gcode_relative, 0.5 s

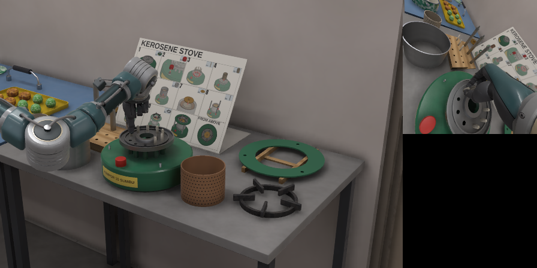R 480 -395 132, 2 3 -100, 66 75 4, 0, tips 15 38 125, 16 57 126, 7 44 66, -10 41 59, -22 41 54. Base. Camera -745 -1508 840, 75 53 -40, 58 -81 1

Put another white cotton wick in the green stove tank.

G91 G1 X-0.2 Y0.1 Z-2.6
M100 (thumb) 0.2 -6.6 1.8
M100 (index) -0.8 5.2 2.5
